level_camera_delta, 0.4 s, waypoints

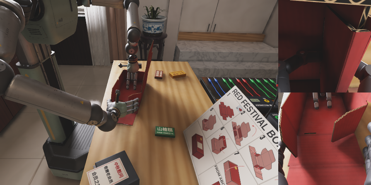R -69 529 647, 18 35 92, 98 -3 -18, 126, tips 0 -75 144, 23 74 147, 0 74 147, -23 74 147. L -16 576 947, 8 99 9, 18 -10 98, 5, tips 0 13 127, 23 -103 129, 0 -9 128, -23 -100 131. Base. Camera 586, 1 58 81, 100 -3 0

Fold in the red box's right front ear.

R506511514496501505498t500505502i500495501m500496501r500496501 L500511502506499499495t500488494i500505505m500517491r500507506
